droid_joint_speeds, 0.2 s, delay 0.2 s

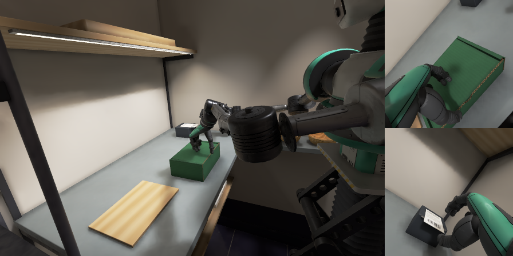R joints 9 58 -7 77 -14 0 73, 601 -546 127, 73 -10 -67, 67 -9 74, 48, tips 15 15 124, 23 78 125, 6 78 125, -10 41 66, -22 39 60. L joints 78 8 -85 79 55 -68 50, 504 -121 101, -12 1 -99, -90 42 12, 65, tips 15 -6 124, 24 -87 125, 7 -87 125, -10 -40 66, -21 -39 59. Torso joints 356. Base. Camera 315 600 441, 30 -91 -30, -95 -29 -8

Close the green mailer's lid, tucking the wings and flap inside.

[0.62, -0.59, -0.05, -0.87, -0.28, 0.49, -0.37, 0.60, -0.002, -0.012, 0.000, 0.000, 0.015, 0.000, 0.000, 0.016, 0.000, 0.000, 0.000, 0.000, 0.000, 0.000, 0.000, 0.11, 0.04, 0.12, 0.12, 0.09, -0.17, 0.00, 0.30, 0.000, 0.000, 0.000, 0.000, 0.000, 0.000, 0.000, 0.000, 0.000, 0.000, 0.000, 0.000, 0.000, 0.000, 0.000, 0.000, 0.000, 0.000, 0.00]
